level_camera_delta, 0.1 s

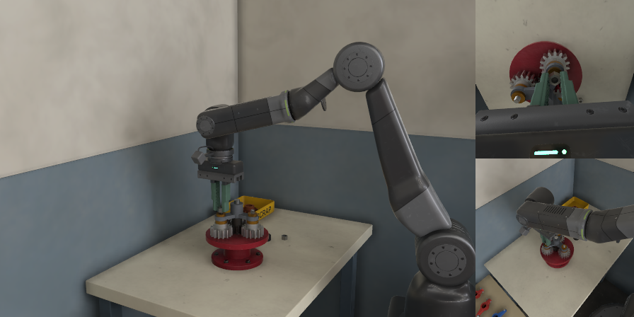R -45 389 1218, 0 100 0, -86 0 50, 16. Base. Camera 1347, 0 21 98, 100 1 0

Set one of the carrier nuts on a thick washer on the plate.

R500502500500554500484
